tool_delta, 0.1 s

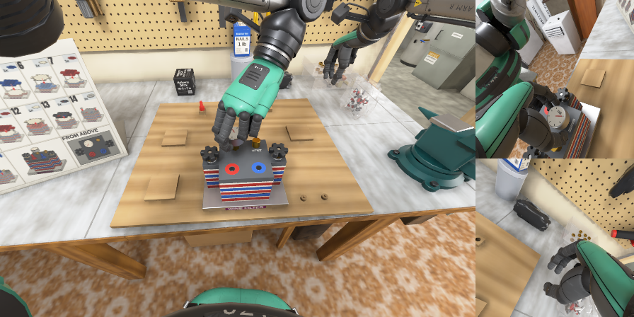R 287 249 554, 0 100 0, -6 0 100, 22, tips 15 28 125, 24 66 126, 6 66 125, -10 40 66, -21 39 60. L -5 238 275, -9 100 4, 59 2 81, 46, tips 15 -16 124, 24 -77 126, 7 -77 125, -10 -40 65, -21 -39 58. Base. Head 3 44. Camera 394, 0 75 66, 100 0 0

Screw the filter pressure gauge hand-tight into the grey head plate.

R500500500500500500501t500500500i500500500m500499500r500500500l500500500 L503500497505498444499t500501500i500500500m500500500r500500501l500500501 B500500500 E500499
